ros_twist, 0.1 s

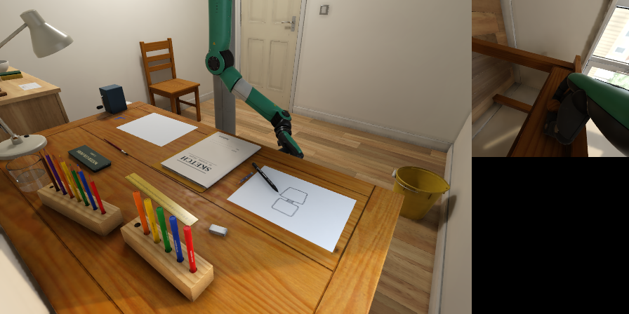R 461 155 29, 65 -66 -37, 71 70 0, 4, tips 25 42 132, 27 78 134, 8 55 80. Camera 1203 -103 580, -84 10 -53, 12 99 0

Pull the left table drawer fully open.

twist: {linear: {x: -0.072, y: 0.074, z: 0.001}, angular: {x: 0.00, y: 0.00, z: 0.00}}
gripper: {position: 0.000}
thumb: {thumb_x: 0.000, thumb_y: 0.000, thumb_z: 0.000}
index: {index_x: 0.002, index_y: -0.014, index_z: -0.001}
middle: {middle_x: 0.000, middle_y: 0.000, middle_z: 0.000}
